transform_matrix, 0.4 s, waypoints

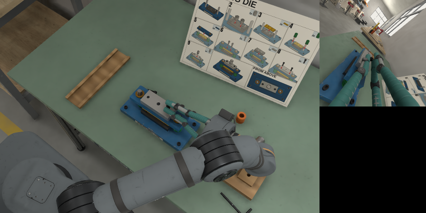R 468 -88 147, 1 99 -10, 0 10 99, 15. Camera 111 -365 970, 36 32 -88, 61 -79 -4
matrix: -1.000 0.002 0.012 0.468 0.012 0.104 0.995 -0.088 0.000 0.995 -0.104 0.147; gripper: 0.015

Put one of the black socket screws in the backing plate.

matrix: -1.000 0.001 0.012 0.468 0.013 0.105 0.994 -0.088 0.000 0.994 -0.105 0.137; gripper: 0.000
